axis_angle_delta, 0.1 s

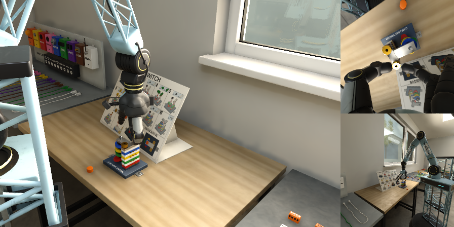R 248 -418 117, 0 0 -100, 99 -11 0, 22, tips 0 -24 158, 30 120 161, 0 21 160, -30 121 160. Camera -610 -166 636, 83 -37 -43, -39 -92 3

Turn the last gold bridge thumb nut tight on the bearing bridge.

position: -0.1 0.1 0.0; rotation: 0.00 0.00 1.00 27.4; thumb: 0.0 0.0 0.0; index: 0.0 0.4 -0.3; middle: 0.0 0.0 0.0; ring: 0.0 0.3 -0.3
